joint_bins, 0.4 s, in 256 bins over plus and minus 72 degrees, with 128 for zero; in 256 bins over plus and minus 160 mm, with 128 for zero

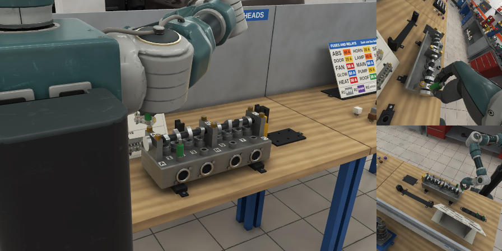R joints 102 52 -118 95 -105 101 -34, 518 -350 238, 1 1 -100, -26 -97 -1, 13, tips 15 32 124, 24 59 125, 6 59 125, -10 43 56, -22 42 51. Torso joints 849. Base. Camera -388 34 640, 79 -45 -42, -49 -87 3

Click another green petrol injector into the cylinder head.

135 154 124 138 112 123 108 0 128 128 128 128 128 128 128 128 128 128 128 128 128 128 128 128 128 128 128
